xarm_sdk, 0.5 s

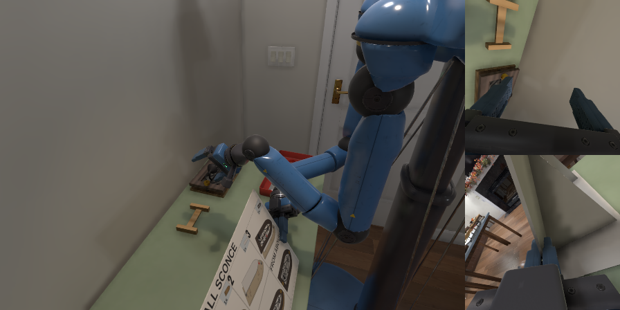R 249 232 110, -25 91 -32, 86 6 -50, 7. L 524 152 254, 80 -16 -57, 59 24 77, 94. Base. Camera 137 811 766, 35 -78 -53, -92 -38 -4
right.set_servo_cartesian([249.2, 232.4, 109.9, -122.8, -53.6, 42.8])
right.set_gripper_position(64)
left.set_servo_cartesian([523.6, 152.0, 253.6, 126.7, 16.7, 90.6])
left.set_gripper_position(849)
base.move(0.0, 0.0, 0.0)

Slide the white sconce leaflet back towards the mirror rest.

right.set_servo_cartesian([255.0, 166.0, 110.3, -123.0, -53.8, 42.9])
right.set_gripper_position(0)
left.set_servo_cartesian([523.4, 151.6, 253.8, 126.6, 16.6, 90.6])
